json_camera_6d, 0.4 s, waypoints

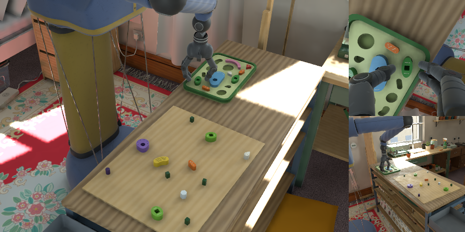R 105 -175 2030, -2 77 64, -99 -11 11, 57, tips 0 -39 176, 15 38 178, -15 42 178. Base. Camera 1185, 1 -78 -63
{"arm": {"position": [0.105, -0.175, 2.030], "rotation": [-0.153, 0.629, -0.762, -0.988, -0.112, 0.106], "gripper": 0.057, "thumb": [0.000, -0.039, 0.176], "index": [0.015, 0.038, 0.178], "middle": [-0.015, 0.042, 0.178]}, "base": [0.000, 0.000, 0.000]}

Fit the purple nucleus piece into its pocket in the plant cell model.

{"arm": {"position": [0.082, -0.171, 1.976], "rotation": [-0.115, 0.633, -0.766, -0.993, -0.086, 0.079], "gripper": 0.055, "thumb": [0.000, -0.039, 0.176], "index": [0.015, 0.038, 0.178], "middle": [-0.015, 0.039, 0.179]}, "base": [0.000, 0.000, 0.000]}
